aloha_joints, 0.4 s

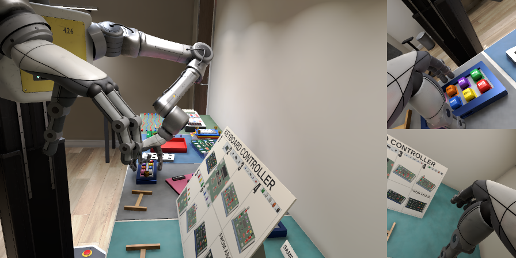R joints 86 81 -85 104 -92 43 -158, 626 -260 342, 4 2 -100, 91 41 5, 104, tips 9 -10 133, 25 112 135, 7 113 135, -11 113 131. L joints 59 70 -105 134 91 -43 -78, 284 240 33, -2 0 -100, 76 65 -1, 81, tips 11 -2 134, 26 -99 136, 6 -100 135, -11 -43 70. Torso joints 812. Base. Camera 927 -482 480, -50 82 -28, 84 53 6
[1.025, 1.218, -1.833, 2.347, 1.596, -0.754, -1.368, 0.78, 0.011, -0.002, 0.134, 0.026, -0.099, 0.136, 0.006, -0.100, 0.135, -0.011, -0.043, 0.070, 1.495, 1.416, -1.476, 1.812, -1.608, 0.747, -2.760, 1.00, 0.009, -0.010, 0.133, 0.025, 0.112, 0.135, 0.007, 0.113, 0.135, -0.011, 0.113, 0.131, 0.812, 0.000, 0.000, 0.000]

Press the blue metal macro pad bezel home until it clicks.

[1.044, 1.244, -1.823, 2.379, 1.608, -0.766, -1.371, 0.78, 0.011, -0.002, 0.134, 0.026, -0.099, 0.136, 0.006, -0.100, 0.135, -0.011, -0.044, 0.071, 1.495, 1.416, -1.476, 1.811, -1.608, 0.748, -2.760, 1.00, 0.009, -0.010, 0.133, 0.025, 0.112, 0.135, 0.007, 0.113, 0.135, -0.011, 0.113, 0.131, 0.812, 0.000, 0.000, 0.000]
